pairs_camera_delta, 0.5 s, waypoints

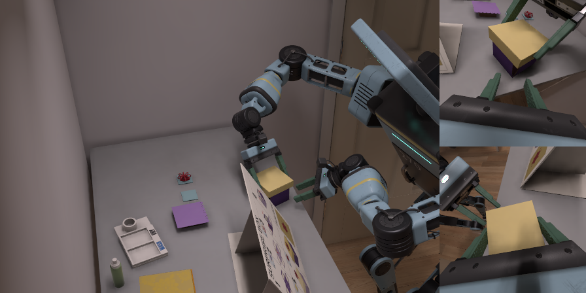R 166 107 1781, 39 92 -1, -83 35 -43, 97. L 254 147 1785, -78 38 50, 23 -57 79, 50. Base. Camera 1993, -3 -82 -58

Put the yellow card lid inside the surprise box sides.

R: position x=-7 y=+3 z=+3 grip=-9 | L: position x=+0 y=+0 z=+0
